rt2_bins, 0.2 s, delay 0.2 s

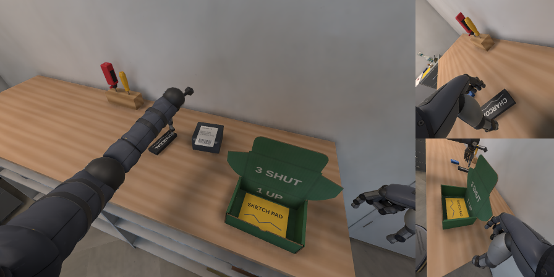R 377 -339 173, -10 14 -98, 82 58 0, 48, tips 15 4 124, 15 89 126, 6 44 74, -10 40 66, -21 39 60. L 690 310 83, 0 0 -100, -43 -90 0, 84, tips 15 2 124, 21 -96 126, 4 -97 125, -12 -97 122, -28 -97 106. Base. Camera 131 14 621, 70 13 -71, 18 -98 0

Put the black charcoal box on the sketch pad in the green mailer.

0 128 128 128 128 128 128 130 128 128 128 128 128 128 128 128 128 128 128 128 128 128 128 128 128 128 128 128 128 31 128 128 128 128 128 128 128 128 128 128 128 128 128 128 128 128 128 128
